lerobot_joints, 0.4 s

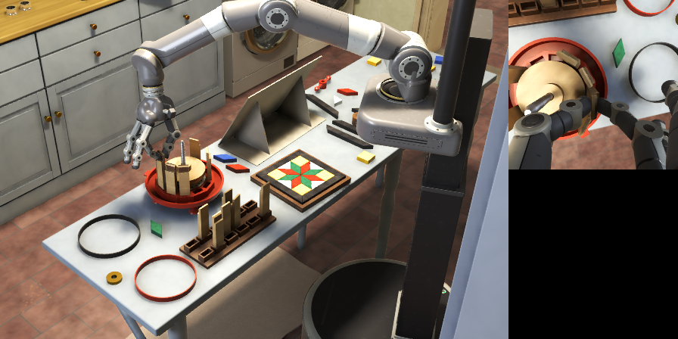R joints -17 63 -8 59 3 78 -71, 718 231 969, -14 23 -96, 64 76 9, 2, tips 0 -13 175, 30 97 176, 0 12 177, -30 95 176. Torso joints 876. Base. Camera -11 1821 2147, 22 -78 -58, -96 -27 1
{"j1.pos": -17.4, "j2.pos": 62.6, "j3.pos": -8.1, "j4.pos": 59.0, "j5.pos": 2.5, "j6.pos": 77.8, "j7.pos": -71.0, "grip.pos": 1, "thumb_x.pos": 0.0, "thumb_y.pos": -13.4, "thumb_z.pos": 175.0, "index_x.pos": 30.3, "index_y.pos": 96.8, "index_z.pos": 175.8, "middle_x.pos": 0.0, "middle_y.pos": 11.5, "middle_z.pos": 177.5, "ring_x.pos": -30.3, "ring_y.pos": 95.3, "ring_z.pos": 175.9, "t1.pos": 875.7, "forward.pos": 0.0, "left.pos": 0.0, "turn_left.pos": 0.0}

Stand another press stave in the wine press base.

{"j1.pos": -17.1, "j2.pos": 64.5, "j3.pos": -7.6, "j4.pos": 58.7, "j5.pos": 3.3, "j6.pos": 75.7, "j7.pos": -70.9, "grip.pos": 0, "thumb_x.pos": 0.0, "thumb_y.pos": 0.4, "thumb_z.pos": 169.1, "index_x.pos": 30.3, "index_y.pos": 96.7, "index_z.pos": 175.9, "middle_x.pos": 0.0, "middle_y.pos": -11.1, "middle_z.pos": 166.7, "ring_x.pos": -30.3, "ring_y.pos": 94.9, "ring_z.pos": 176.0, "t1.pos": 875.7, "forward.pos": 0.0, "left.pos": 0.0, "turn_left.pos": 0.0}
